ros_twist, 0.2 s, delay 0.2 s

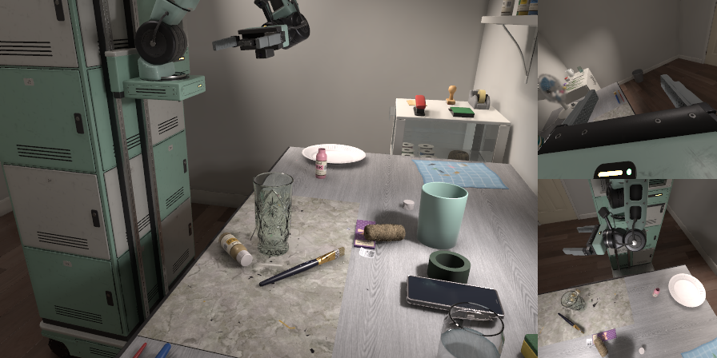R 533 -341 422, -31 -95 -10, -95 32 -7, 110. Camera 854 -1225 472, -26 90 -36, 96 27 0

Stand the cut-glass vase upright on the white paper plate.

twist: {linear: {x: 0.059, y: -0.047, z: -0.088}, angular: {x: 0.64, y: 0.01, z: 0.27}}
gripper: {position: 0.110}
